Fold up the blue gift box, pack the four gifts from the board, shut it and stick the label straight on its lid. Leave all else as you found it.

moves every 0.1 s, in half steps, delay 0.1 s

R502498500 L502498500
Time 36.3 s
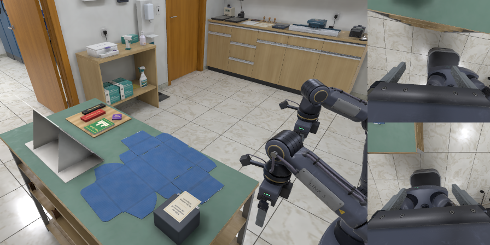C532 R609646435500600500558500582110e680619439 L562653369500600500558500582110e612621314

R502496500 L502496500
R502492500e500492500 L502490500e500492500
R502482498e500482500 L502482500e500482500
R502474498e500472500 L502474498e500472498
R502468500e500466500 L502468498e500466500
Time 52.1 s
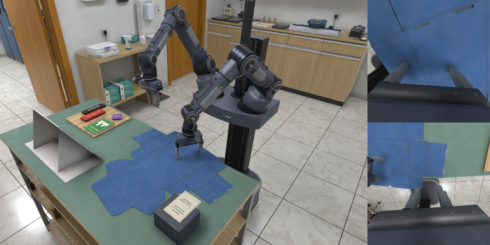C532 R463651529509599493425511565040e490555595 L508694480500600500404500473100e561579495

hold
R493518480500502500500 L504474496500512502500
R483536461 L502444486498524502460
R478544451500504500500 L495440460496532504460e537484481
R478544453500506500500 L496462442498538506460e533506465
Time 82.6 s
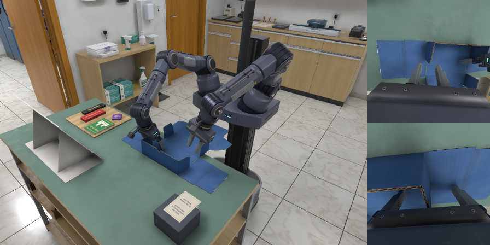C532 R464693502520595524424500565110e481598550 L514664456466593514430465562044e599574480

L575500520527502525500
L573500518527502525500
L577502520527502525500e598534485
L573504524525504525500e592538489
L569506530525504527500
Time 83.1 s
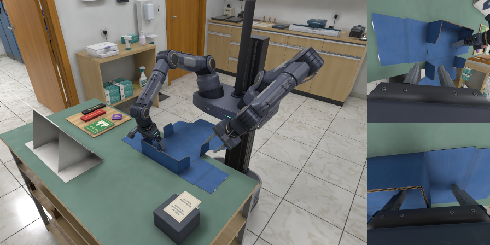C532 R464693502520595524424500565110e481598550 L532664460447578533442438553044e620578477

L563510540527502527500
L558516548527502525500
L550520556527504525500
L544522561527504525500
L540524561525502525500
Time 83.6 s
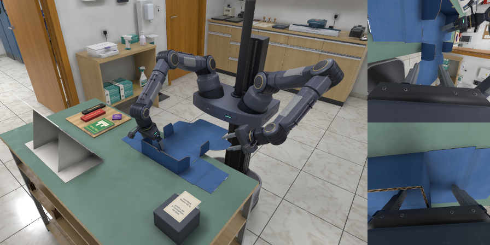C532 R464693502520595524424500565110e481598550 L550668473431550552464414535044e644593477

L538526559525502525500
L530538557527504527500
L518548549527504525500
L503560538525504525500
L489568526523502525500
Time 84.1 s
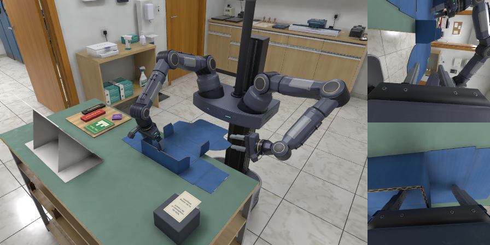C532 R464693502520595524424500565110e481598550 L558678487424518562487402513044e654617475

L477576519519502519500
L474574515512502512500
L482546511
L494518506502500500500
hold
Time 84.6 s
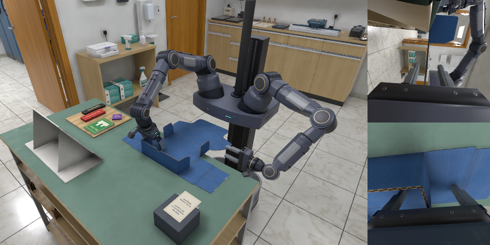C532 R464693502520595524424500565110e481598550 L553694490424499565501400500044e649639473

hold
hold
hold
L498498500
hold
hold
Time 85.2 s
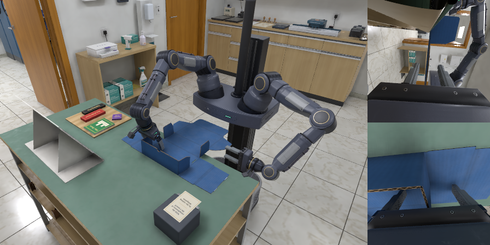C532 R464693502520595524424500565110e481598550 L553695490424500564500400500044e649639472

hold
L473498525
L446498548
L436500556
L440500552
L449498546e478528497
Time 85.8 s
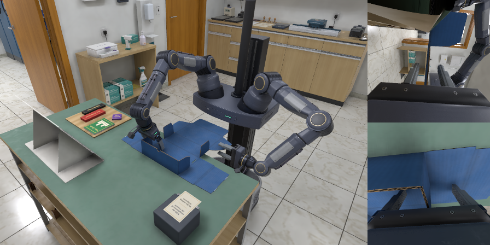C532 R464693502520595524424500565110e481598550 L544695498424500565500400500044e645642471

L465498531e486520498
L481500519
hold
hold
L500498500500500500460
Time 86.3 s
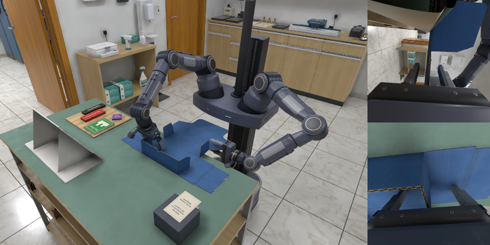C532 R464693502520595524424500565110e481598550 L536694505424500564500400500044e642646470

L500498502500500500460
L500500502500500500460
L500500502
hold
L500498502500500500471
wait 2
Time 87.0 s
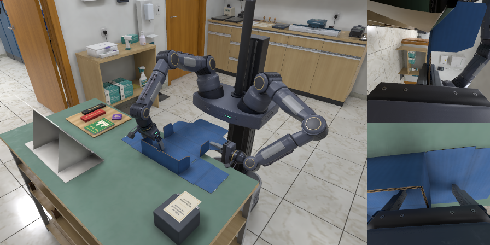C532 R464693502520595524424500565110e481598550 L536694505424500564500400500003e642646470

hold
hold
L500490500506500496500
L498482500512500490500
L498478500514500488500
L498476500516500487500
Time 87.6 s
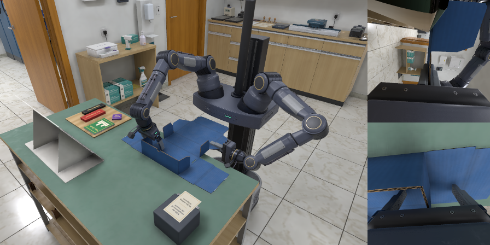C532 R464693502520595524424500565110e481598550 L536693505424500565496400496002e641644470

L496476500516500487500
L496476498516500487500
L496478498516500487500
L496478498516500487500
L494478498514500490500
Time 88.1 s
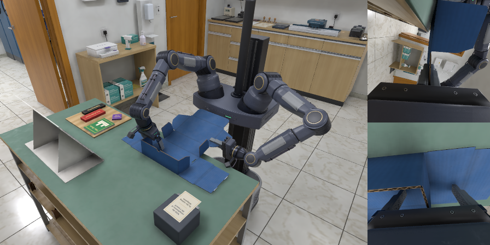C532 R463693502520595524424500565110e481599550 L535686504424500565483404480002e640635468

L494478496514500490500
L492476496516498487500
L492476496516498487500
L488470492521498483500
L486464486525500479500
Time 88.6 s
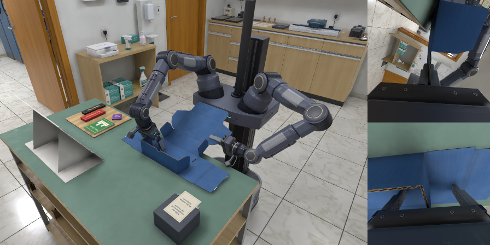C532 R463693502521595524424501565110e481599550 L534681502424501565471410467002e638628466

L481464485527500479500
L479466483527498479500
L477466481527498479500
L477468479525500479500
L475470477525500479500
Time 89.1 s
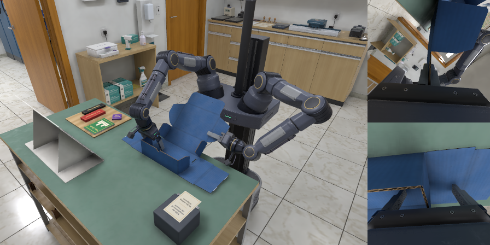C532 R463693502521595523424500565110e481599550 L530672497424500565454430446002e631618465

L473474477525498479500
L471476475527498479500
L471478475525498479500
L471480475525500479500
R506512508506498496460 L469484473525500479500
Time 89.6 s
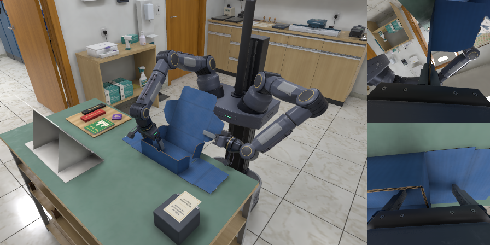C532 R464693502520595523424500565110e481598550 L524666490424500565442456432002e624611464

R508510508506498496460 L469486473525498479500
R510510508506498496460 L469490473527498479500
R510510508506498496460 L467492471525498479500
R508510508506498496460 L469494473523498481500
R508510508506498496460 L479496485516498487500
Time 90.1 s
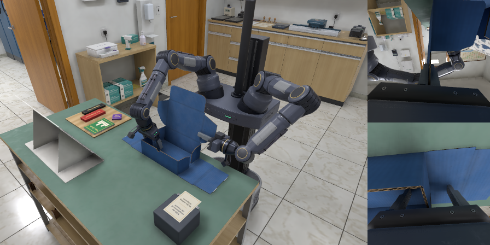C532 R464693502520595523424500565072e481598550 L517663482424500565436487424002e615609463

R508510508506498496460
R508510508506498496460 L494500502
R508510508506498496460
R508510508506498496460 L494500502498500502500
hold
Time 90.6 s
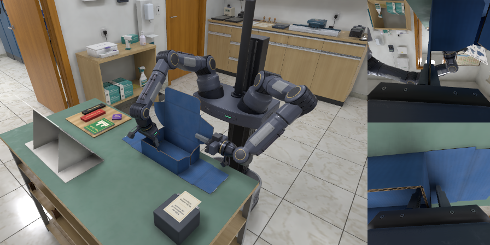C532 R464693502520595524424500565030e481598550 L516663480424500565436494424002e614609463

L496500504
hold
hold
hold
L498500508492500508500
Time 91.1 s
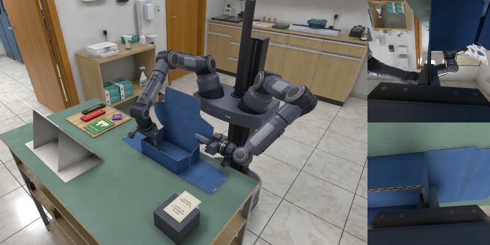C532 R464693502521595524424500565003e481598550 L516663480424500565435493424002e614609463

L502500512484500515500
L504500514481500517500
L506500514479500519500
L506502514475500521500
L508504514471500525500
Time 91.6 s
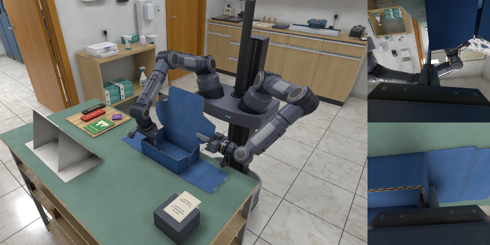C532 R464693502521595524424500565002e481598550 L517663482424500564438475426002e617610463

L508506514469500527500
L506506514469500527500
L506506512469500525500
L506506512469500525500
L506508512467500527500
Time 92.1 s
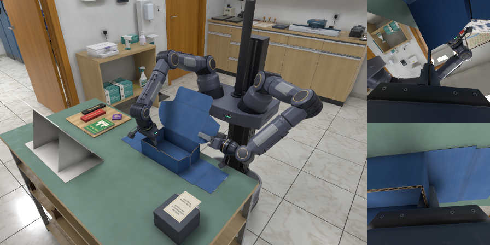C532 R464693502520595524424500565003e481598550 L520665485424500565447443437002e622614463

R508510510506498496500 L506510510469500527500e518528499
L504510510469500527500e518530499
L504510508471500523538
L502506506480500515500
L498502504492498506500
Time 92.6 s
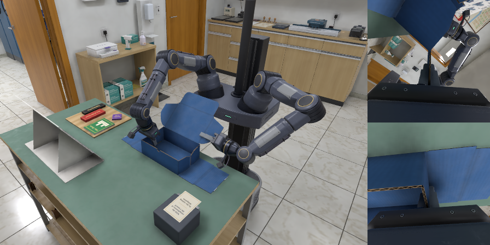C532 R464693502520595524424500565003e481598550 L522668487424500565463418456002e626619463

hold
hold
R506510508
hold
hold
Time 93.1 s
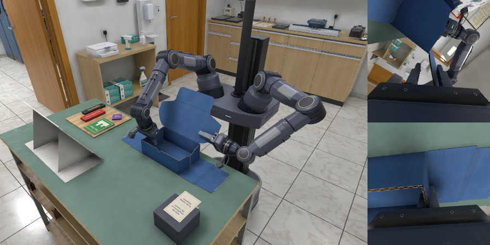C532 R464693502520595524424500564003e481598550 L521668487423500564464417457040e627620463

L504498500502500498500
L516494485512500490500
L531490467521502481500
L548488448527500477500
L560490436527500477500
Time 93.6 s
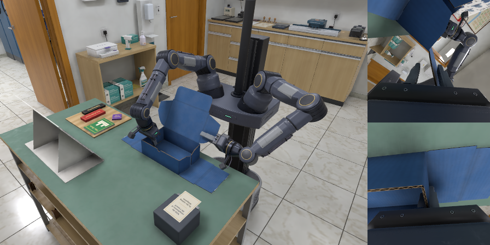C532 R464693502520595524424500564003e481598550 L525667484424500564458424451040e627617464

L568490436516500485500
L566490442502502494500
L545496461488506494500
L521500473476512491500
L509502480470514489500
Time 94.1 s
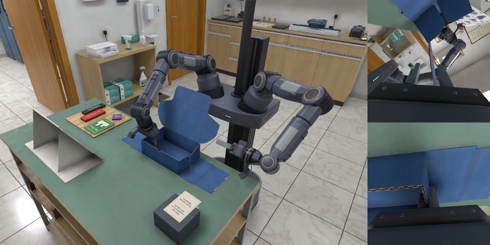C532 R464693502520595524424500565002e481598550 L541665468426507566447433447040e631609466

L505504480468514487500
L503506480468514487500
L501506480468514487500
L501508478468514487500
L499508478468514487500
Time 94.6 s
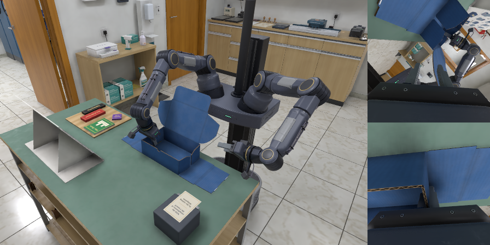C532 R464693502520595524424500565002e481598550 L543666462436532569435429473040e625601466

L497508480468514487500
L495508480468514487500
L493508478470514487500
L495510478470514487500
L495510480468514487500
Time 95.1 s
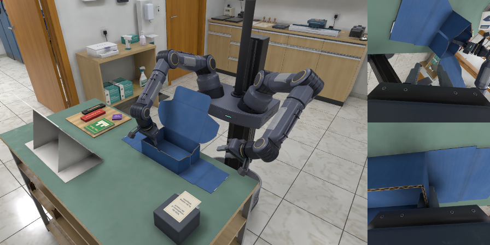C532 R464693502520595524424500565002e481598550 L542669455452561563424435506040e615593468

L495508480468514487500
L495508480468514487500e474482509
L495510478468514487500
L495510478468514487500
L495508480470512487500
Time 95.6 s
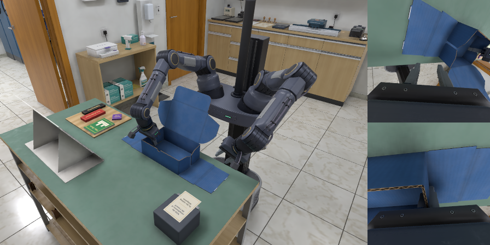C532 R464693502520595524424500565002e481598550 L541672449466581548420448531040e610588470

L495510480468512487500
L495510478468514487500
L495508480468514487500
L497508480468514487500
L495508480468514487500
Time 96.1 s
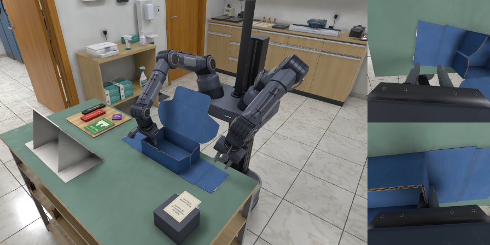C532 R464693502520595524424500565002e481598550 L540675442483596523421473555040e601581475

L495508480472512487500
L498504488482508493500
hold
hold
hold
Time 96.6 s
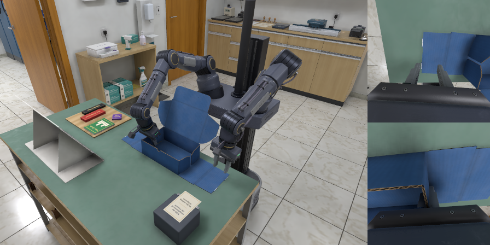C532 R464693502520595524424500565002e481598550 L539676439491599507424488564040e597579477

L500532502500500500504
L500562504
L500574504
L500564504
L500548504
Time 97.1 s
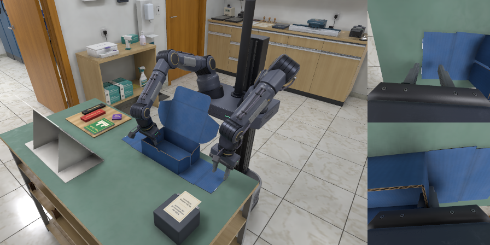C532 R464693502520595524424500565002e481598550 L539689439491599507424488564044e594585473

L498530504500498500500
R506510508 L490512510
R508510506 L483504517
L483504519
hold
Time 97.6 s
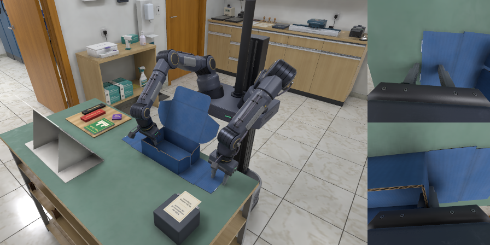C532 R464693502520595523424500565002e481598550 L538694440492599507423489563045e592587473

L492500510500502500500
L492494510
L490486510498500498500
L488476510496500494500
L486470512494500492500
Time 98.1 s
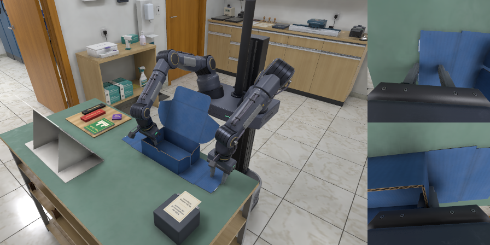C532 R464693502520595523424500565002e481598550 L537693441495600504423494564046e590585475

L484468513492500492500
L480468515492500490500
L479470519492500490500e479484519
L477474519492502492500
L479478519494502494500
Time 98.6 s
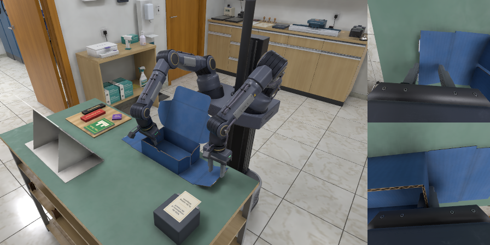C532 R464693502520595523424500565003e481598550 L536686442505600496423506563046e585580479

L482486515
L486496510500500502500
L490502508
hold
L488498510
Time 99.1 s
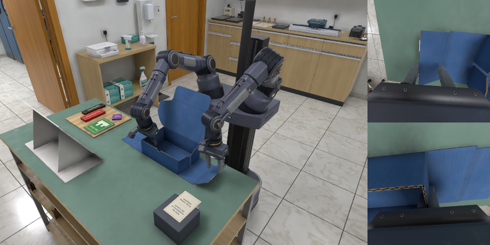C532 R464693502520595524424500565003e481598550 L534682444509599492423512563046e582578482

R508510508 L479488521506502508500
R506510508 L465474531510502512500
L449470544513502516500
L447468546515500518500
L488470512515500520500
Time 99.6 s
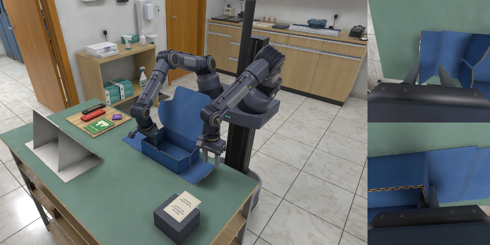C532 R464693502520595524424500565003e481598550 L527676449503600498423503564045e584576483

L541472467515502518500
R506510508 L570484442513500518500
L574502440513500516500
L560516452508500510500
L543526467504500504500
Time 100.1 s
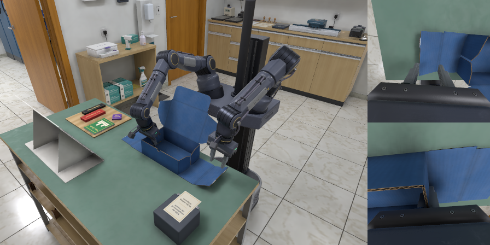C532 R464693502520595524424500565002e481598550 L539673439488599509424485563044e600578477

L533530473502500502500
L531534475
L525554481
L518570487
L506564498
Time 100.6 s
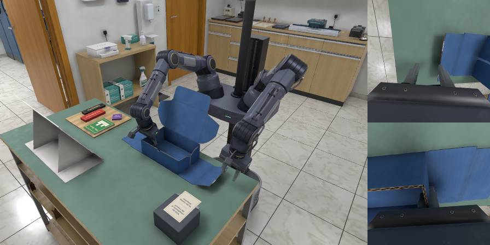C532 R464693502520595524424500565002e481598550 L548685432487598511424483563044e602586472

L496544504500500502500
L486516514508500512500
L477492521517500519500
L471478525519500523500
L465474531521500525500
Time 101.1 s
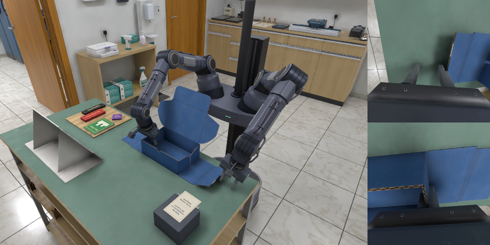C532 R464693502520595524424500565002e481598550 L545691434477596519427470561044e605592469

L457470539521500525500e528522489
L453464542521500525500
L447456546521500525500
L444452550519500521500
L440450556520500511500
